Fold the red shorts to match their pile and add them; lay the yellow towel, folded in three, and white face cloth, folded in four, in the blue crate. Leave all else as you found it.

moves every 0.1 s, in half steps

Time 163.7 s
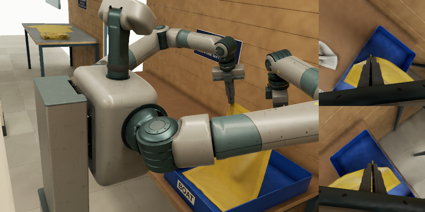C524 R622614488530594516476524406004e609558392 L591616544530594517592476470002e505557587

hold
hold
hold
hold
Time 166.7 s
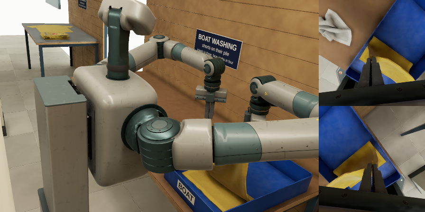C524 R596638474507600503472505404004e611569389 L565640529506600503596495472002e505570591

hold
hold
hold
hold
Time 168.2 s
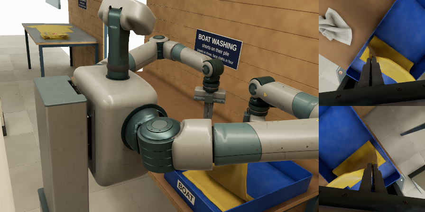C524 R594639473507600503472505404004e611569389 L563641528506600503596495472002e504570591

R472518483 L471518483
R470520481498500502500 L468522479500500502500
R468522479 L466522480
R468522479498500502500 L466522480498500502500e502508500
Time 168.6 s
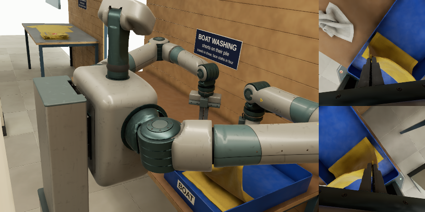C524 R589643469506600503472505404004e612571387 L558645525505600503596496472002e504572592

R468522479498500502500 L466522480498500502500
R468522479 L466522480
R468522481498500502500 L466524480
R468522481498500502500 L466524480
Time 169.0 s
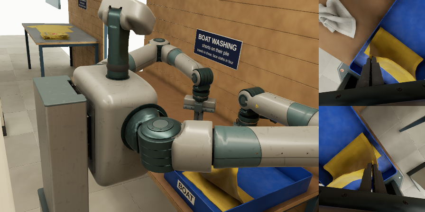C524 R584648466505600503472504404004e612574386 L552650522505600502596496472002e504573592

R470522479e501512496 L466522480498500502500
R470522479498500502500e501512496 L466522480
R468522479e501510496 L466522480
R471520483498500502500 L466522482500500502500
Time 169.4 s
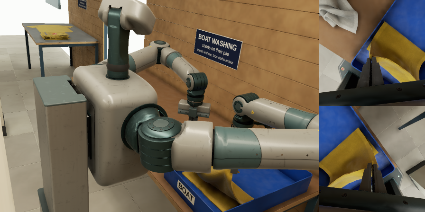C524 R579652463504600503472503404004e612576385 L546654518504600502596497472002e505576592

R472518483 L471518483
R479514485 L475514486
R484510489 L482510489
R489506494
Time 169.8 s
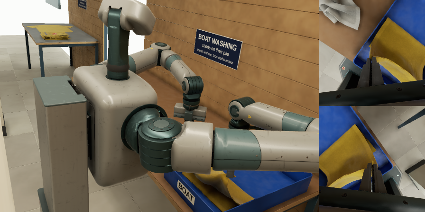C524 R575655460503600502472503404004e612578384 L542657516503600502596497472002e506578592

hold
L496500499
hold
hold
R504502501 L502504502500500502500
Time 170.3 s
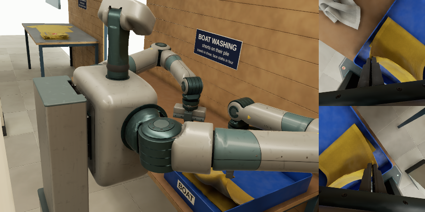C524 R575655460503600502472503404004e612578385 L542657516503600502596497472002e506579592

R509510504498500502500 L509510506498500502500
R516518509 L516518509499500504500
R523524514497500505500 L521524513497500505500
R525528516497500505500 L523526514
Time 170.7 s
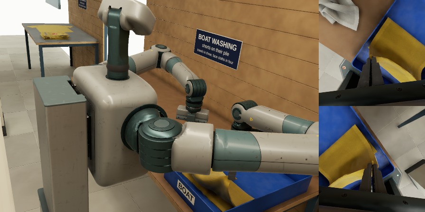C524 R578659462501600501472501404004e612580385 L545661518501600501596500472002e506581592

R525528516 L523526516498498502500
R525528514498500502500 L523526516499500504500
R523528514497500505500 L523528514499500504500
R525528514 L523528514497500505500
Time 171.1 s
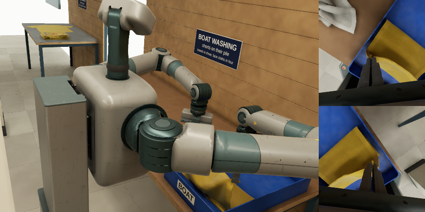C524 R583664465498600499472499404004e613584386 L550666521498600499596502472002e506585592

R525528514497500505500 L523528514
R525528514 L523526516497500505500
R523528514497500505500 L523526514e506512497
R525528516 L523526514499500504500
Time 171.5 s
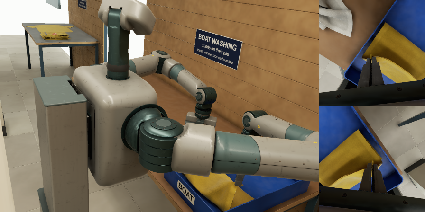C524 R588670468495600498473496404004e613588388 L554671523495600497596504472002e507588592

R525528516497500505500 L523528514499500504500
R525528516 L523528514499500504500
R525528516497500505500e501510518 L525526514497500505500
R525526514e500512522 L525526514
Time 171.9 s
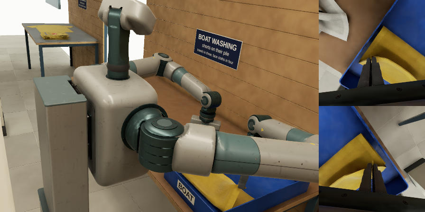C524 R593675471492600496473494404004e613591391 L559676526492600496596506472002e508591591

R525528514497500505500 L523526514497500505500
R525528514 L523528514
R525528514497502505500 L523526514499500504500
R523524514 L521526515499500504500
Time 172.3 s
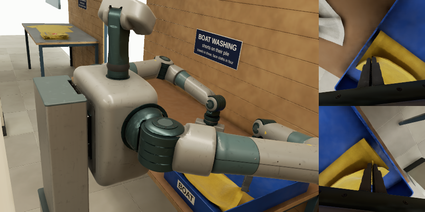C524 R598680474489599494472492404004e613594394 L564682529490599494596508472002e510594589

R521522513496500503500 L519522513
R516518509498500502500 L514518510498498502500
R511514506 L512512508
hold
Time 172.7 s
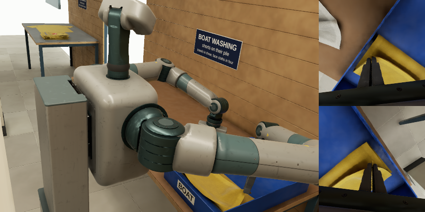C524 R601684475488599494473490404004e613596397 L567685531488599493596510473002e511597588

hold
R498498500
R498498500
hold
L498500500
R502504502498500500500 L502504502
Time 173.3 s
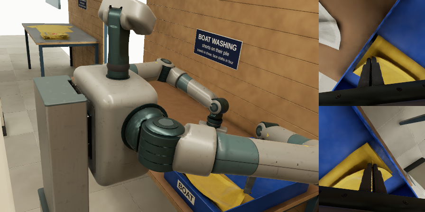C524 R601684476488599494473491404004e613596397 L567685531488599493596509473002e511597588

R507508503 L507508505500502502500
R513516506 L512514508
R518520509 L516518509
R520524511 L518522511
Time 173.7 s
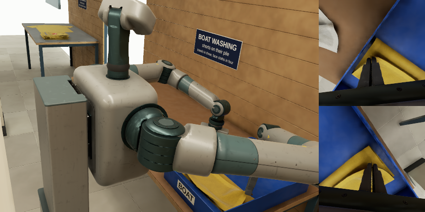C524 R604687477488599493473490404004e613598399 L569688532487599493595510472002e512599587

R520524511 L518522511
R520524511 L518522511
R520524511 L516520511
R518522509 L516520511
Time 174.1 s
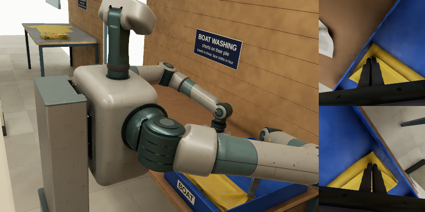C524 R608692479488599493473490404004e612601402 L573692534487599493595510472002e514601586

R516520507 L516518509
R514516508 L514514508
R509510506 L509510504
R505504503
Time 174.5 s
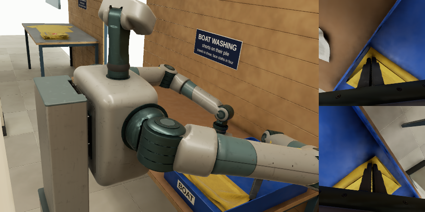C524 R611695481488599493473490404004e612603404 L576695536487599493595510472002e515603584

hold
L498498500
hold
R498498498498500500500
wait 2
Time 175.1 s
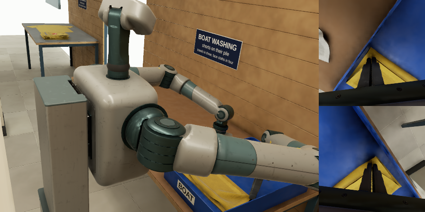C524 R611695481488599493473490404004e612603404 L576695536488599493595510472002e515603584

R502500500 L502498502
R506500501500500500500 L505500503
R508502501 L507500505
R506502501 L507500505
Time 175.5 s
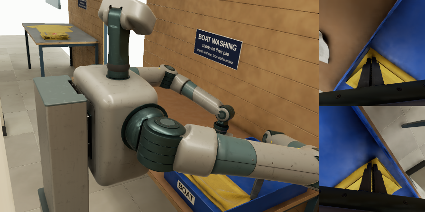C524 R612696481488599493473490404004e612603404 L577696537487599493595510472002e515604584

R504500499
hold
hold
hold
R498498500500500500510 L498500500500502500511
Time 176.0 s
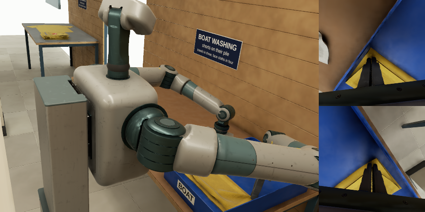C524 R612696481488599493473490404004e612604405 L577696537488599493595510472002e516604584

hold
hold
L500498498
R498498498500500500512 L500498498500500500512
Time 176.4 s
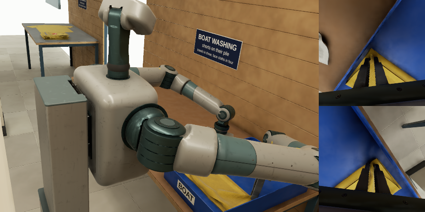C524 R613696481488599493473490404014e612604405 L577696537487599493595510471013e516604584

hold
L498498498
hold
R498496498 L498494498
R500482500502500498500 L500480500502500498500e500486502
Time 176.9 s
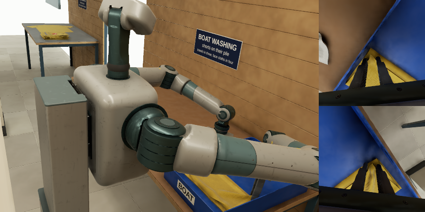C524 R612696481487599493473490404026e612604405 L577695537487599493595510471025e516604584

R502462502503500493505 L502462502503500493505e499472506
R502436502506496491500 L502440502504504491500
R498418502508490488503e507448481 L502422500506508489509
R494410501508486488500 L499410496506514487500
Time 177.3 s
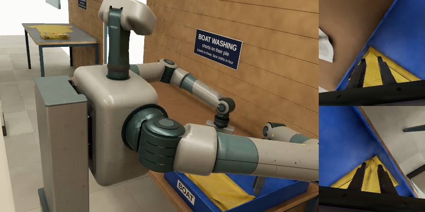C524 R613684482494600497476495403034e613598402 L578685537493600497595505468034e515597586

R492410501508484488503 L499408492506516487500
R490416500506480491500 L497416492504520489500
R490424500505476493500 L497424492503522491504
R487432498501472496500 L497432492501526496500
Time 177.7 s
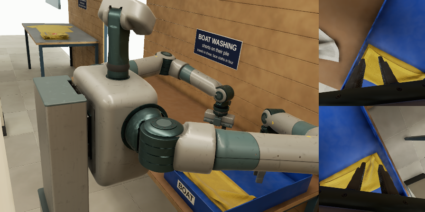C524 R612670482500600500489500401037e613588398 L578670536500600499590500456038e512588588

R484434499500470498503 L495434493502530498500e502460498
R481438495500470500500 L490438492500532500500
R481440493500468500500 L488440490500532500504
R478444492500468500500e499468494 L486444488500532502500
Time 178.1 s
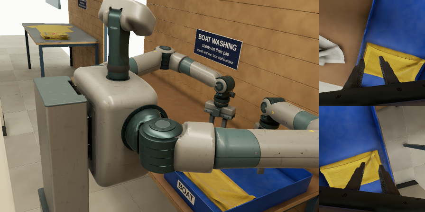C524 R609659481500600500508500400040e613583396 L577659535501600500580499440042e511581589

R476448492500468500504e498466498 L483448487500532502500
R472452491500470500500e498470498 L483452487500532500500
R472458489498470500500 L481458487500530500503
R472462489498470500500 L481462487500528500500
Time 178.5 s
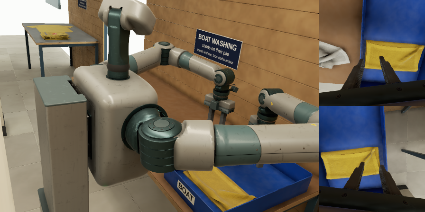C524 R604651479500600500527500404044e613577395 L574651532500600500566500425045e510576589

R474470489500472500500 L481470487500526500500
R478478490500478500500 L484478489500522500500
R482486491500484500500 L488486492500516500500
L493492495
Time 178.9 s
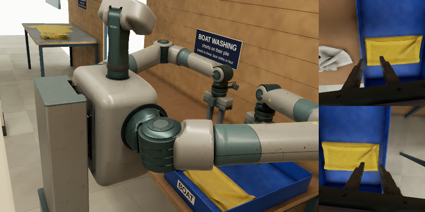C524 R600647478501600500540500408044e613575394 L572647531500600500556500417045e509574589

R493496497 L496496499500504500500
hold
L498498498
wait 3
B500503500
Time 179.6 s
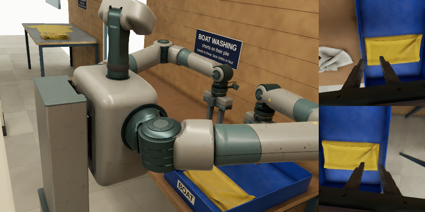C524 R600647478500600500540500409044e613574394 L571647531500600500555500417045e509574589

B500510500
B501520499
B501531499
B501541500
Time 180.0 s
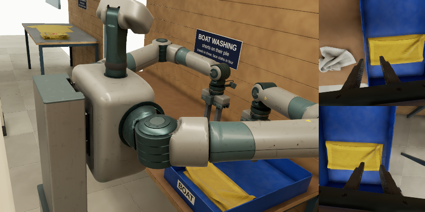C524 R597647484500600501540501408044e609574401 L568647537500600500555500417045e506574596

B501550500
B501556499
L496498501500500500500 B502561498
L498498498 B502564499
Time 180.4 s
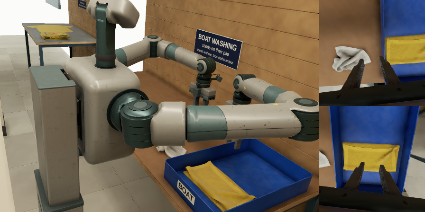C524 R586647506500600500540500408044e598574422 L557647559500600500555500416045e495574617

B502566499
B501566499
B501564499
B501560499
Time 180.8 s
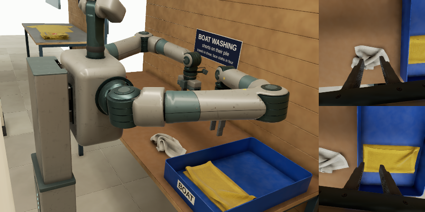C524 R573647531500600500540500408044e584574447 L544647584500600500555500416045e483574643

B502555499
B502548500
B501539500
B500530500
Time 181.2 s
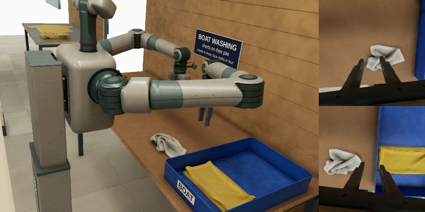C524 R563647551501600500540500408044e575574466 L535647604500600499555499416045e473574662

B500520499
B500509500
hold
hold
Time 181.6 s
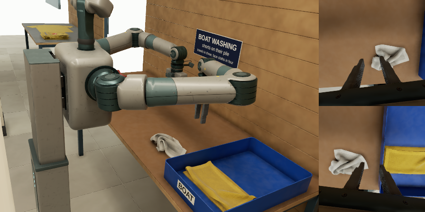C524 R560647555501600500540500408044e572574470 L532647608500600500555500416045e471574667

hold
hold
hold
R492504499500494500500 L498504500500496500500
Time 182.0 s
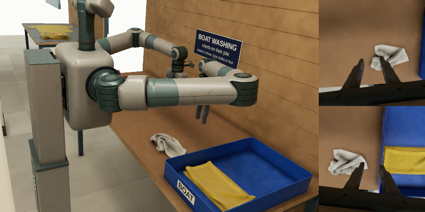C524 R561647554500600500540500408044e572574470 L532647608500600500555500416045e471574667

R489512496500486500500 L499512496500490500500
R483524495500478500500 L501524494500484500500
R479530496500470500500 L501530492500480500500
R475534496500468500500 L501534494500476500500
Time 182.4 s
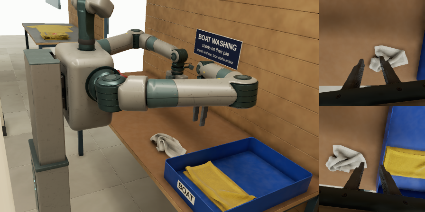C524 R558651554500600500550500414044e573577470 L533651607500600500561500421045e472576666

R473534497500466500500 L501534494500476500500
R473534497500466500500 L501534494500476498500
R473534497500466500500 L499534494500476498500
R473534497500466500500 L499534494500476500500
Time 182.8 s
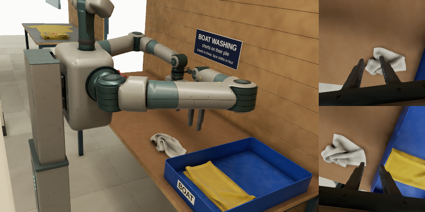C524 R554657554500600500568500426044e573581471 L533657606500600500573500431045e473580666

R475532496500466500500 L501532492500476500500
R475534496500466500500 L501534492500476500500
R475534494500468500500 L501534494500476500500
R473534497500468500500 L501534494500476500500
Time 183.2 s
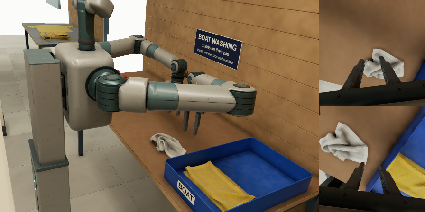C524 R550664553500600500582500442044e573585472 L533664605500600500582500443045e474584665

R473534497500466500500e500514510 L501534494500476498500e511518492
R475534496500466500500e502514512 L499534492500476498500
R475534494500466500500e500518510 L499534494500476500500e504512499
R475534496500466500500e501516506 L501532494500476500500e509524492
